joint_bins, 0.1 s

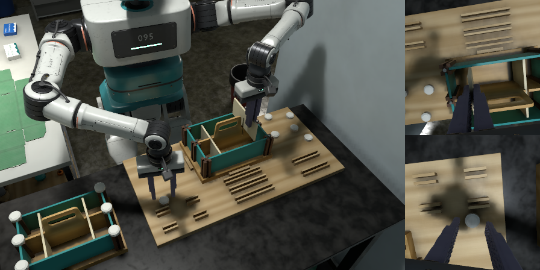R joints 93 17 -104 82 -85 77 -107, 500 -61 68, 0 0 -100, -17 -99 0, 48. L joints 118 60 -113 117 -77 85 59, 398 271 178, 0 0 -100, 9 -100 0, 5. Torso joints 298. Base. Camera 1124 -184 986, -64 25 -72, 34 94 2

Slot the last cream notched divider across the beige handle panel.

128 128 128 128 128 128 128 96 127 128 128 128 127 127 128 0 128 128 128 128
